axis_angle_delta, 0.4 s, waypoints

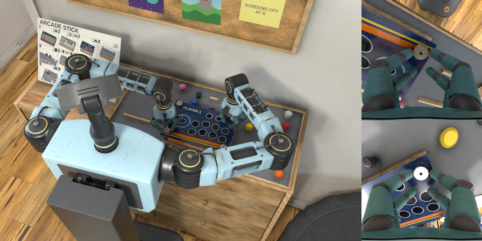R 463 -314 89, 0 0 -100, -49 -87 0, 26, tips 19 -21 130, 19 21 131, -19 18 130, -19 -19 130. L 371 -64 89, 0 0 -100, -35 94 0, 26, tips 19 20 130, 19 -22 131, -19 -16 129, -19 16 129. Base. Camera -392 -354 1227, 57 17 -81, 26 -96 -1

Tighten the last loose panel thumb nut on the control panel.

right position: 0.0 -1.8 0.0; rotation: 0.00 0.00 1.00 60.5; gripper: 2.7; thumb: 0.0 0.0 0.1; index: 0.0 0.0 0.0; middle: 0.0 0.2 0.1; ring: 0.0 -0.3 0.1
left position: -1.4 1.2 0.0; rotation: 0.00 0.00 1.00 59.8; gripper: 2.7; thumb: 0.0 0.1 0.0; index: 0.0 0.0 0.0; middle: 0.0 -0.5 0.2; ring: 0.0 0.5 0.2
base: 0.0 0.0 0.0
